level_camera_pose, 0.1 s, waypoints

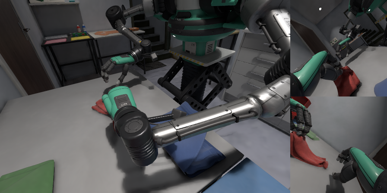R -157 264 515, -47 82 -33, -68 -58 -46, 40, tips 15 19 124, 21 74 125, 4 74 125, -13 75 122, -27 77 110. L -85 260 337, -27 74 62, 28 68 -68, 0, tips 15 -40 124, 21 -55 127, 5 -52 126, -13 -47 121, -28 -49 109. Base. Camera 487, -3 57 82, 100 5 0
R461566379453582467432442454040t500500500i500500500m500500500r500500500l500500500 L479565334473574562528568432000t500500500i500500500m500500500r500500500l500500500 B500500500

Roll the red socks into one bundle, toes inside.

Rm500501500 L480566331473573563528568433000t504469484i498521491m500510495l500499500
